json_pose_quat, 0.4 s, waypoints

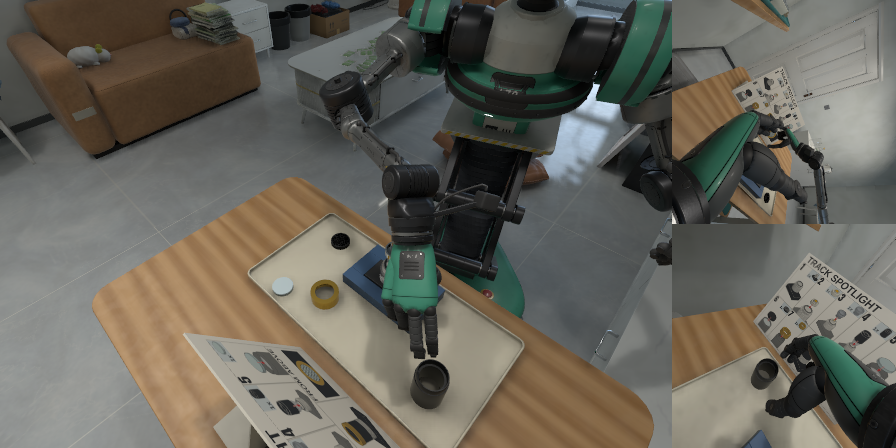R 681 -3 151, 1 24 -97, 98 20 6, 69, tips 15 5 125, 24 89 125, 6 89 125, -10 40 66, -21 39 60. L 495 239 334, 12 -98 17, -95 -6 32, 96, tips 15 12 123, 21 -106 124, 4 -106 125, -13 -107 122, -28 -104 102. Base. Camera 991 11 667, -62 -33 -71, -44 90 -3
{"right": {"position": [0.681, -0.003, 0.151], "rotation": [0.074, -0.624, -0.772, -0.096], "gripper": 0.069, "thumb": [0.015, 0.005, 0.125], "index": [0.024, 0.089, 0.125], "middle": [0.006, 0.089, 0.125], "ring": [-0.010, 0.040, 0.066], "little": [-0.021, 0.039, 0.060]}, "left": {"position": [0.495, 0.239, 0.334], "rotation": [0.595, 0.545, -0.342, 0.482], "gripper": 0.096, "thumb": [0.015, 0.012, 0.123], "index": [0.021, -0.106, 0.124], "middle": [0.004, -0.106, 0.125], "ring": [-0.013, -0.107, 0.122], "little": [-0.028, -0.104, 0.102]}, "base": [0.000, 0.000, 0.000]}

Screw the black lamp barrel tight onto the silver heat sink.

{"right": {"position": [0.719, 0.023, 0.090], "rotation": [0.005, -0.503, -0.864, -0.003], "gripper": 0.070, "thumb": [0.015, 0.004, 0.125]}}
